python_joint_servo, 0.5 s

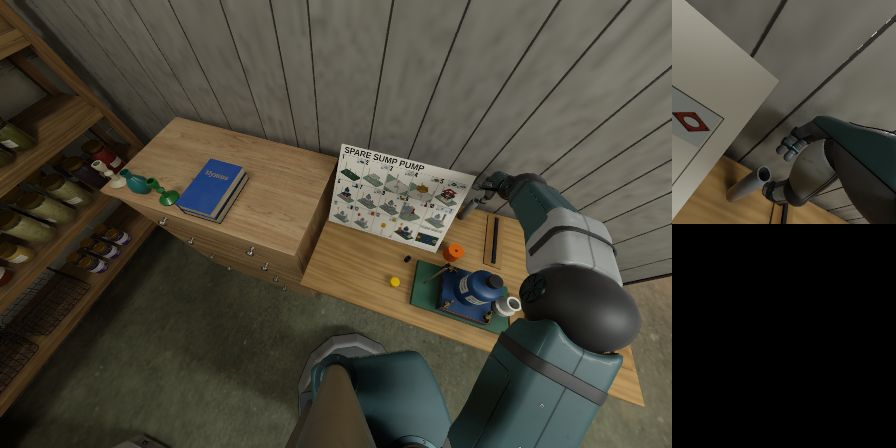R joints -53 55 64 18 1, 500 619 1009, 5 8 -100, 60 79 9, 42, tips 15 18 124, 24 75 125, 6 75 125. Torso joints 703. Base. Head 83 62. Camera -52 237 1635, 6 47 -88, 99 -12 0
arm.servo_j([-0.932, 0.967, 1.119, 0.321, 0.016])
arm.gripper.move(0.042)
arm.move_thumb(0.015, 0.018, 0.124)
arm.move_index(0.024, 0.075, 0.125)
arm.move_middle(0.006, 0.075, 0.125)
torso.move(0.703)
base.move(0.000, 0.000, 0.000)
head.move(1.451, 1.081)

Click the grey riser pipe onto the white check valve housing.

arm.servo_j([-0.936, 0.981, 1.116, 0.296, 0.001])
arm.move_thumb(0.015, 0.019, 0.124)
arm.move_index(0.023, 0.076, 0.125)
arm.move_middle(0.006, 0.075, 0.126)
